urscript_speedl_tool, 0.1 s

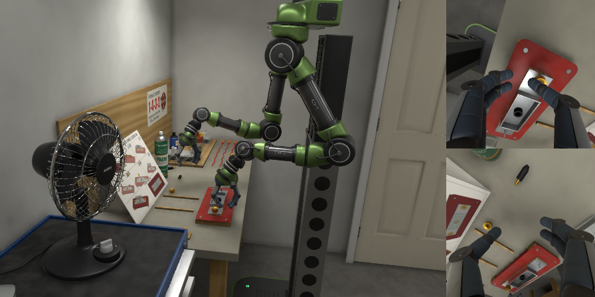R -146 579 1614, 0 100 0, 79 0 61, 64, tips 0 -41 145, 12 40 147, -12 40 147. L 35 633 1284, 0 100 0, -98 0 -22, 24, tips 0 20 144, 12 -20 145, -12 -21 146. Base. Camera 700, 1 30 95, 100 -4 0

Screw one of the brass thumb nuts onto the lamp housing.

speedl(in_tool([0.000, 0.000, 0.000, 0.00, 0.00, 0.00]), a=5) # right
rq_move(124) # right
set_thumb([0.000, 0.000, 0.000]) # right
set_index([0.000, 0.000, 0.000]) # right
set_middle([0.000, 0.000, 0.000]) # right
speedl(in_tool([-0.060, 0.110, -0.004, -0.02, -0.02, -1.15]), a=5) # left
rq_move(186) # left
set_thumb([0.000, 0.000, 0.000]) # left
set_index([0.000, 0.000, 0.000]) # left
set_middle([0.000, 0.000, 0.000]) # left
set_base([0.000, 0.000, 0.00])
